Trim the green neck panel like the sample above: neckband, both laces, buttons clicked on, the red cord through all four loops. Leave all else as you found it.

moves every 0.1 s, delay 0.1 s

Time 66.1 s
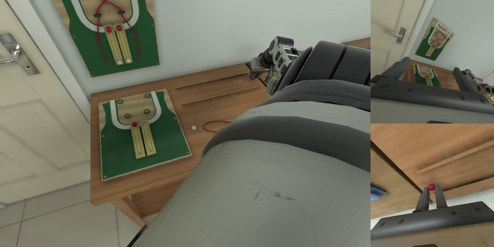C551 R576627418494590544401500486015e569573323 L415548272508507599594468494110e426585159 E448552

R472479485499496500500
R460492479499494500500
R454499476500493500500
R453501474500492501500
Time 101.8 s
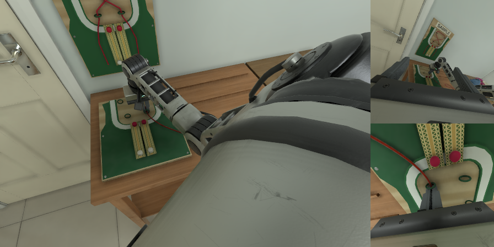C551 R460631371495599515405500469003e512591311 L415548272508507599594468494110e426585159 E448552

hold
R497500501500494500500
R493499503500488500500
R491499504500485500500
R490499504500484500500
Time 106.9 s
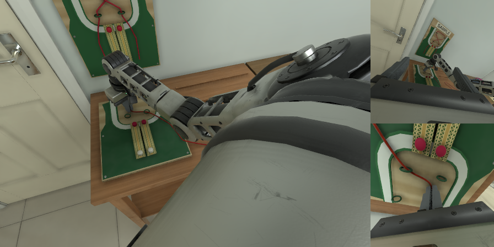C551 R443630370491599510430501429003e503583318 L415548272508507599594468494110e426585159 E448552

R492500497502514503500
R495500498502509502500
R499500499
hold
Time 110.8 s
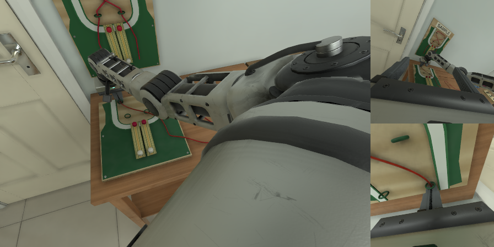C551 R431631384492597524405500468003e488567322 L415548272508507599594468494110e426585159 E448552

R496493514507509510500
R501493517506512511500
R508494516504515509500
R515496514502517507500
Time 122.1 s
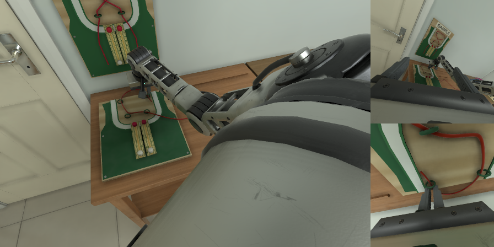C551 R458630393490594532405500469023e513583323 L415548272508507599594468494110e426585159 E448552

hold
R500500500499500500500
R501501496495500499500
R503502492491500497500
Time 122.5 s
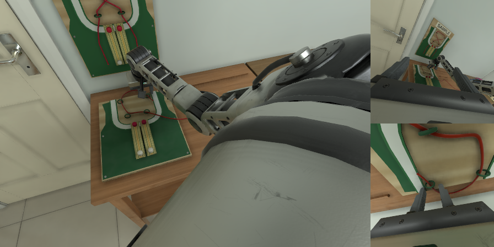C551 R457630393490594531405500469032e512583323 L415548272508507599594468494110e426585159 E448552

R504503489488499496500
R504502488487499496500
R504502487488500496500
R504502487490500496500
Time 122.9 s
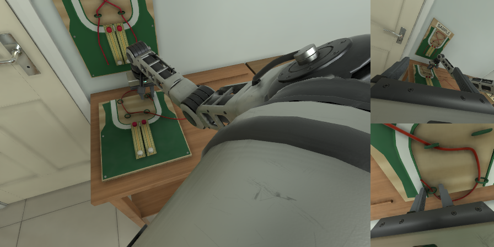C551 R459631388495599514405500469032e509580325 L415548272508507599594468494110e426585159 E448552

R502502492494500498500
hold
R501501499499500500500
hold
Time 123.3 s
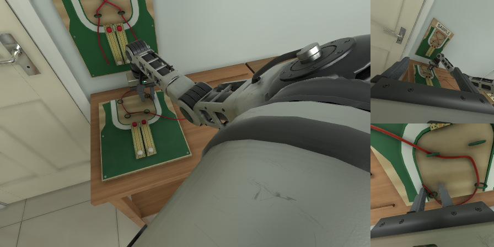C551 R460631386498600507405500468032e508578326 L415548272508507599594468494110e426585159 E448552

hold
R500501500500500500467
hold
hold
R499501500
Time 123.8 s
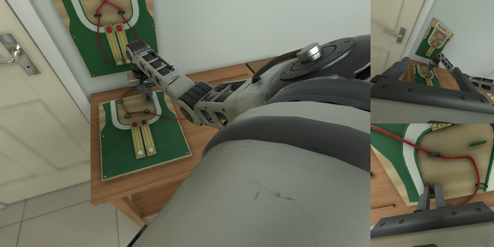C551 R460631385498600507405500468003e507578326 L415548272508507599594468494110e426585159 E448552

hold
hold
R501500494501500500500
R502500488502500501500
R504500485503501501500
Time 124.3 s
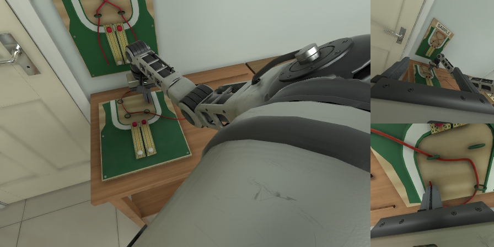C551 R460631384498600508405500468003e508579325 L415548272508507599594468494110e426585159 E448552

R504499484503500501500
R503499484503500501500
R502500487502500501500
R501500492501500500500
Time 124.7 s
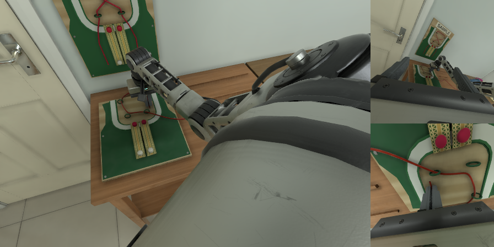C551 R462631376496599513405500469003e515587319 L415548272508507599594468494110e426585159 E448552

R500500498501500500513
R500500500
hold
hold
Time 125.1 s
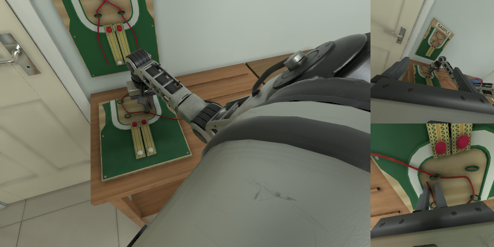C551 R462631376495599514405500469016e515588318 L415548272508507599594468494110e426585159 E448552

R500500502
R498501509
R496501517
R494501520501500500500
R495501519
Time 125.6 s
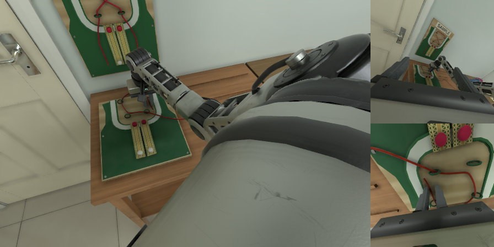C551 R461631379496599513405500469016e513585320 L415548272508507599594468494110e426585159 E448552

R497501512501500501500
hold
hold
hold
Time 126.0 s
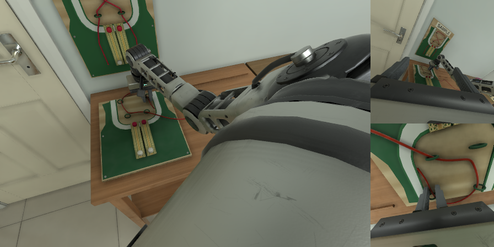C551 R460632385495599515405500469016e511582323 L415548272508507599594468494110e426585159 E448552

R500500500500500500484
hold
hold
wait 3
R498493496501504500500
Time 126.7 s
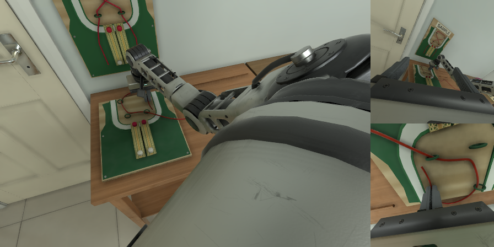C551 R460632385495599515405500469003e511582323 L415548272508507599594468494110e426585159 E448552

R496486492501508500500
R492483487501511500500
R487484484501514500500
R482488481502514500500
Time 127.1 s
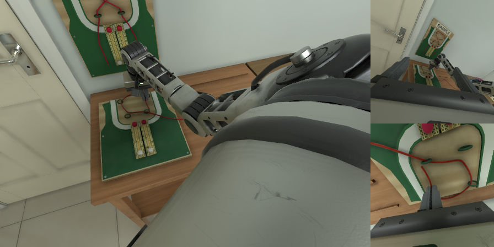C551 R457626381497599517402500482003e508584320 L415548272508507599594468494110e426585159 E448552

R478493480502513500500
R476496480501513500500
R475496480501513500500
R476496480501513500500
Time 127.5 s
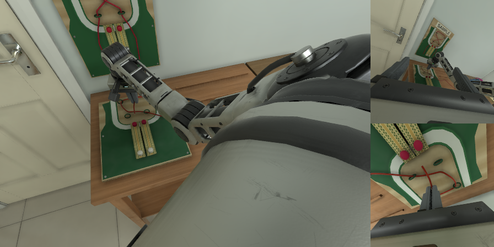C551 R449623373500598519400500500003e503584316 L415548272508507599594468494110e426585159 E448552

R477497483501511500500
R482501498500503500500
R489505515499494500500
R496507527499489501500
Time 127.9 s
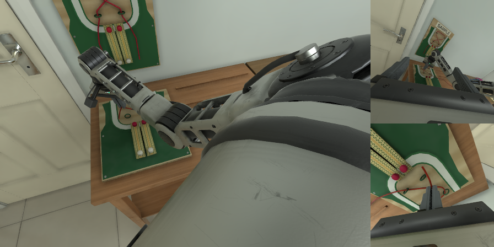C551 R439622369503598520401500512003e494579315 L415548272508507599594468494110e426585159 E448552

R500508528499487501500
R502510520500490500500
R502511509500494500500
R502507503
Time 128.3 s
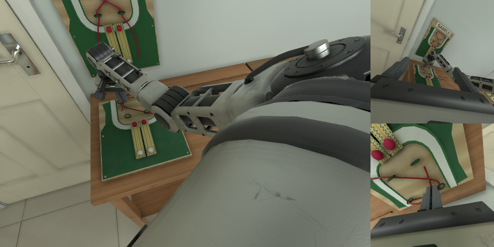C551 R439627378500598519400500496003e493575320 L415548272508507599594468494110e426585159 E448552

hold
hold
hold
hold
R503501499502499500500
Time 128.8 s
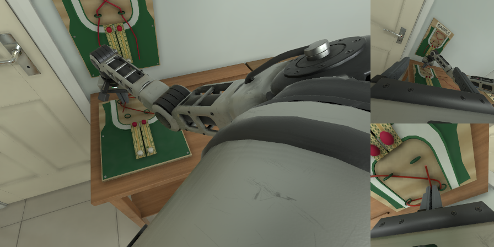C551 R439628379499598519400500495003e494575320 L415548272508507599594468494110e426585159 E448552

R506503498504499500500
R509503497505500500500
R508502496505500500500
R507502494
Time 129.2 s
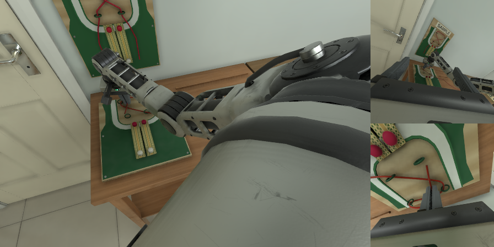C551 R442628378499597525400500494003e498581317 L415548272508507599594468494110e426585159 E448552

R505501493502500500500
R503501492
R501501490500499500500
R500501489500498500500
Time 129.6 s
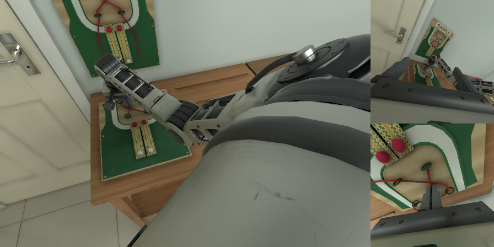C551 R444629374499596527400500494003e501584314 L415548272508507599594468494110e426585159 E448552

R499501488500496500500
R498501488500491500500
R498502487500486500500
R499503487500485500500
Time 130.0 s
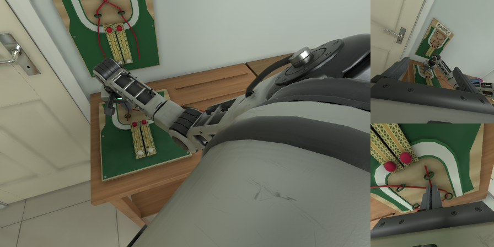C551 R443629370497596527401500487003e503587312 L415548272508507599594468494110e426585159 E448552

R499503488499486500500
R499501493499492500500
R499500498500497500530
hold
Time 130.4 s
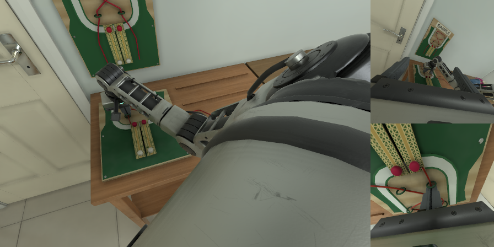C551 R443630365492596525405500468003e507589311 L415548272508507599594468494110e426585159 E448552

hold
hold
hold
hold
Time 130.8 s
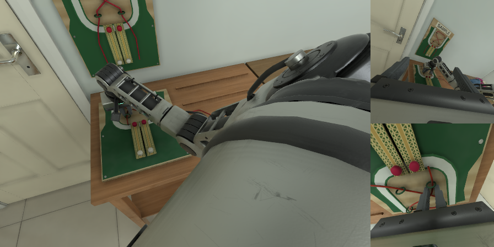C551 R443630365491596526405500468033e507589311 L415548272508507599594468494110e426585159 E448552

R501500499499500500500
R503502493494500498500
R505504487489500496500
R505504483487500496500
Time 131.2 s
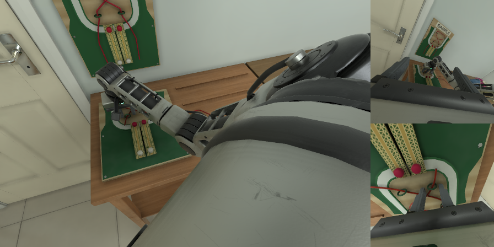C551 R444631363493598520405500468033e506589311 L415548272508507599594468494110e426585159 E448552

R505504483488500496500
R503502489493500498500
hold
hold
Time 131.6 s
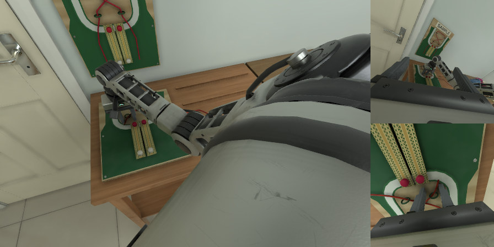C551 R445632358497600507405500468033e504588311 L415548272508507599594468494110e426585159 E448552

hold
hold
R500501500500500500467
hold
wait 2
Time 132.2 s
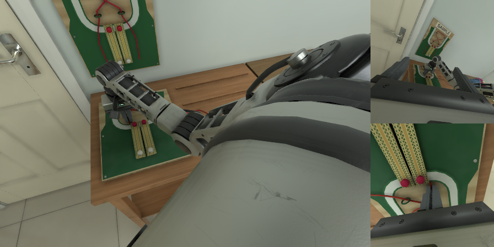C551 R445632358497600507405500468003e504588311 L415548272508507599594468494110e426585159 E448552

hold
hold
R499496495503500501500
R497491489506500502500
R495489481508500503500
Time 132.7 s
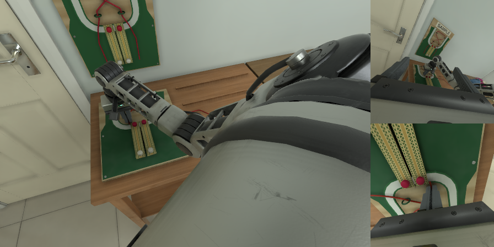C551 R445630355496599511405500468003e506590309 L415548272508507599594468494110e426585159 E448552

R495490474508500502500
R497492469508500502500
R498493466507499502500
R502496463505498502500
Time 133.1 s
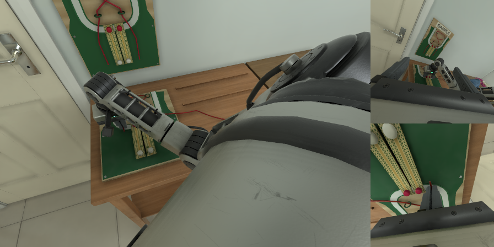C551 R444627345493597522405500468003e508594302 L415548272509507599594468494110e426585159 E448552

R505498461503497502500e516511481
R508499460502496501500
R509500461501496500500
R510501460501496500500
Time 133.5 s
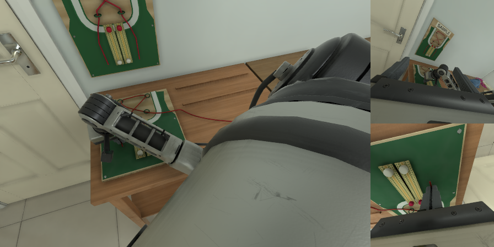C551 R447626326489596527407500463003e517599291 L415548272508507599594468494110e426585159 E448552

R510502460501495501500
R510501460501495501500
R510501460501496500500
R510501460501496500500
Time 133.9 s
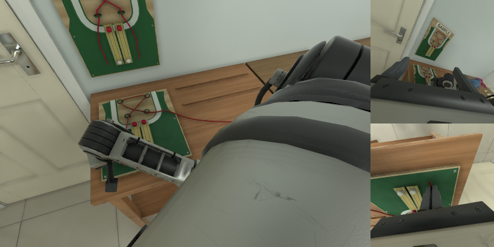C552 R451626309486595528410500457003e524602283 L415548272508507599594468494110e426585159 E448552

R510502461501496500500e517502492
R510505464501496501500e518500505
R510510469e516500511
R508512475501499500500e512499511
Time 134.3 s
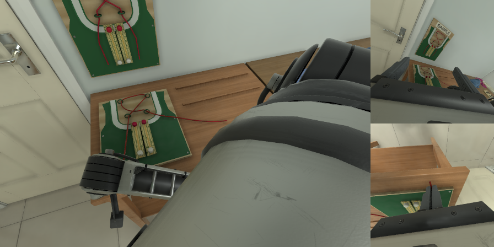C551 R455628294484594529412500453003e532602283 L415548272508507599594468494110e426585159 E448552

R506511481e508499509
R503507490e504499505
R501503497e502500502
hold
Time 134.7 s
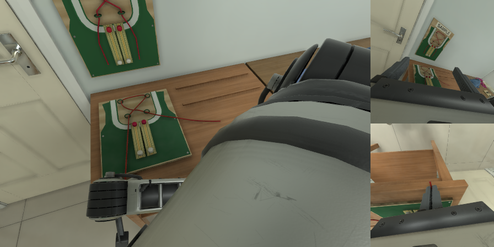C551 R457632289484594530412500452003e534602285 L415548272508507599594468494110e426585159 E448552

hold
hold
R500500500500500500525
hold
hold
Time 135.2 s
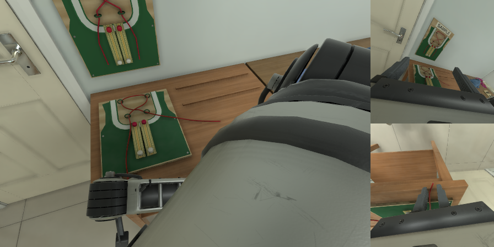C551 R457632289484594530412500452028e534602285 L415548272508507599594468494110e426585159 E448552

hold
hold
R500493501
R499483502500499500500
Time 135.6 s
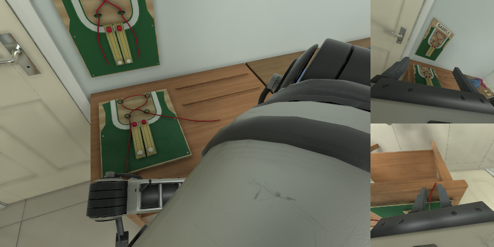C551 R457631289484594530412500452028e534602285 L415548272508507599594468494110e426585159 E448552

R497474508500496500500
R496471516500494500500
R494479529500492499500
R492490542499489499500
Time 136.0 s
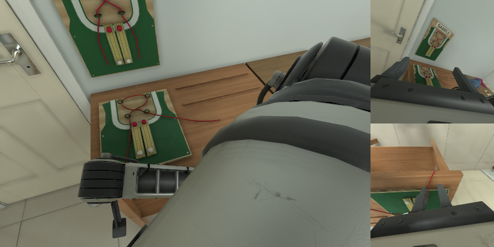C551 R456620294482594529415500447028e530601288 L415548272508507599594468494110e426585159 E448552

R496498550499487499500
R505501551499486498500
R513501550499486498500
R517500549498486499500
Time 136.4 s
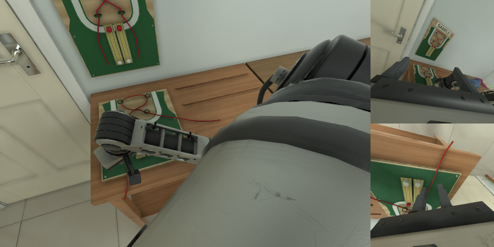C551 R457620318479595522430501429028e534597304 L415548272508507599594468494110e426585159 E448552

R520501548498486498500
R522501547499486498500
R523501546499486499500
R524501546499486499500
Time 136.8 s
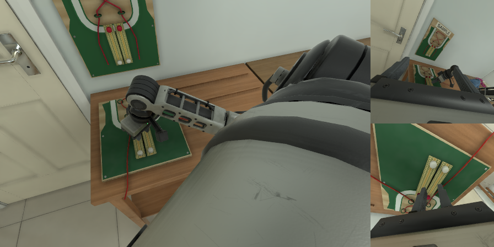C551 R465620336477596516444501417028e543592313 L415548272508507599594468494110e426585159 E448552

R524502545499486498500
R524503544499486498500
R520509538499489498500
R516517529499493497500
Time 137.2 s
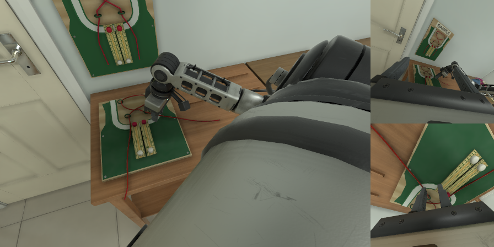C551 R475621355477597510462500407028e552583322 L415548272508507599594468494110e426585159 E448552

R510522519499496497500
R506522511
R502515505500500499500
R501506501
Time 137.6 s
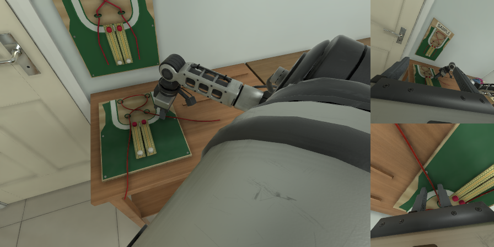C551 R479630363480598507467500406028e553581324 L415548272508507599594468494110e426585159 E448552

hold
hold
R502502495500507499484
R504503490499514498500
R502503485499517498500
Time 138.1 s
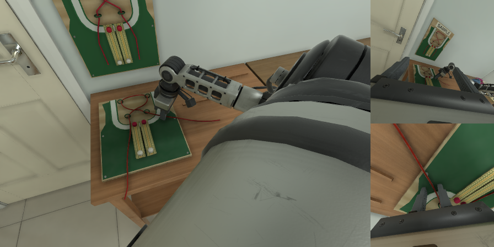C551 R480631361481598508460500408012e553583322 L415548272508507599594468494110e426585159 E448552

R500501484499518499500
R498500483500518500500
R498500484500519500500
R498500483499519499500
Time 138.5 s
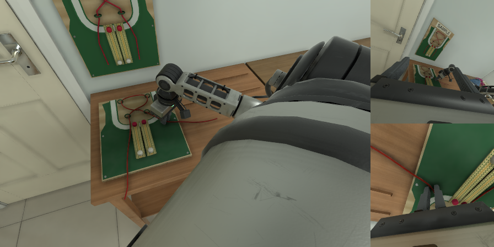C551 R480631356485598511440500420012e553585319 L415548272508507599594468494110e426585159 E448552

R499500482499518499500
R499500480499518499500
R500501478499518499500
R502501474498518499500
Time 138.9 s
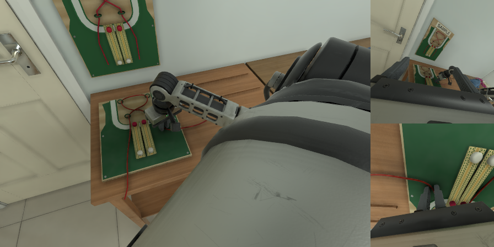C551 R479631346490599514418500443012e550591311 L415548272508507599594468494110e426585159 E448552

R504501470497518499500
R505500467496517498500
R506501466495515498500
R506501469495513498500
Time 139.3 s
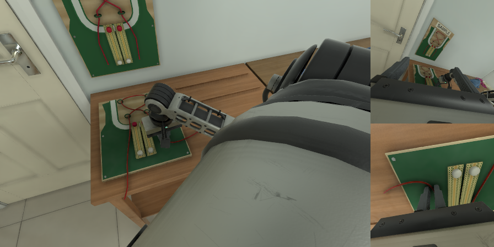C551 R480632335495599512407500463012e549595305 L415548272508507599594468494110e426585159 E448552

R506500475496511498500
R503500485498506499500
hold
hold
